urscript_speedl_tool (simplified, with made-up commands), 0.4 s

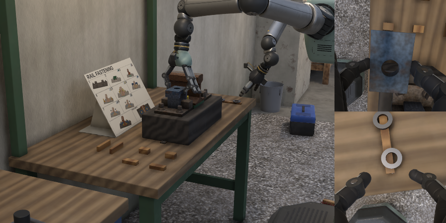R 410 684 2542, -50 83 27, 48 1 88, 54, tips 0 -37 145, 23 102 129, 0 34 147, -23 103 129. L 40 490 1878, -10 97 -23, -91 0 42, 49, tips 0 34 144, 23 -84 143, 0 -32 146, -23 -84 143. Base. Camera 752, 0 30 95, 100 0 0

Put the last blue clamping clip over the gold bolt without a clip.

right: speedl(in_tool([0.000, 0.000, 0.000, 0.00, 0.00, 0.00]), a=5)
right: rq_move(147)
right: set_thumb([0.000, 0.000, 0.000])
right: set_index([0.000, 0.000, 0.000])
right: set_middle([0.000, 0.000, 0.000])
right: set_ring([0.000, 0.000, 0.000])
left: speedl(in_tool([-0.120, 0.032, -0.179, 0.00, 0.00, 0.00]), a=5)
left: rq_move(186)
left: set_thumb([0.000, 0.000, 0.000])
left: set_index([0.000, 0.000, 0.000])
left: set_middle([0.000, 0.000, 0.000])
left: set_ring([0.000, 0.000, 0.000])
set_base([0.000, 0.000, 0.000])
